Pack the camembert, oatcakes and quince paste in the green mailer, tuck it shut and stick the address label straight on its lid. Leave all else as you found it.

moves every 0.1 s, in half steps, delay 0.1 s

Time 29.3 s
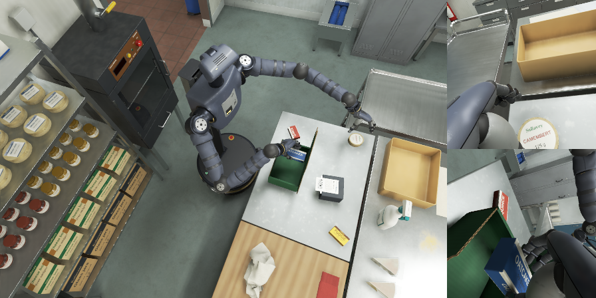C564 R560842406552583481536499593050t514514624i521579625m504579625r488572621l472575609e465836363 L659848440498593462400500506096t515512623i521395624m504395625r487394622l472396602e580806518

R498566500
R498574500
R500572500t502516498i499490499
R500560500
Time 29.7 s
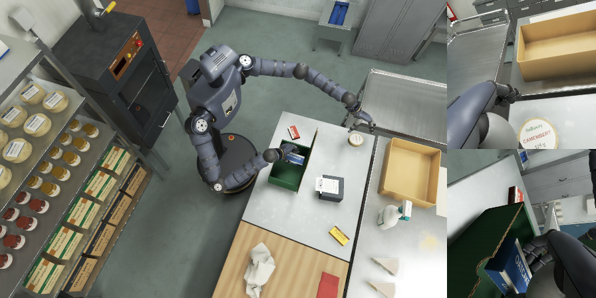C564 R560857406552584481537498593050t515514624i521579625m504579625r488572621l472575609e459842366 L659848440498593462400500506096t515512623i521395624m504395625r487394622l472396602e580806518

R498544500
R498530500
R500520502t501512498i500493499m501496499
R500512500t500504500i500497500m500499500
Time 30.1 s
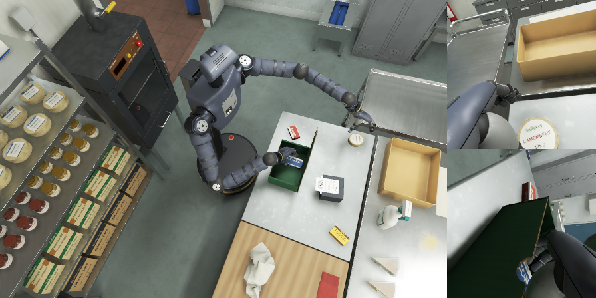C564 R560865406552583481536498593050t516514624i521579625m504579625r488572621l472575609e457844367 L659848440498593462400500506096t515512623i521395624m504395625r487394622l472396602e580806518

R500506500t500499500i500501500m500501500r500501500l500501500
Rt500498500i500502500m500502500r500502500l500503500
Rt500497500i500503500m500504500r500504500l500504500
Rt500496500i500504500m500504500r500505500l500505500
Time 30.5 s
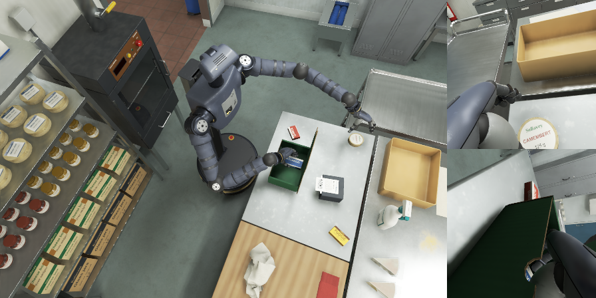C564 R560866406552583481537498593055t516512624i521581626m504582625r488574621l472577609e457845367 L659848440498593462400500506096t515512623i521395624m504395625r487394622l472396602e580806518

Rt500494500i500506500m500506500r500512500l501510500
Rm500504500r500511501
hold
R500498500t499499500l500502500 L500502500
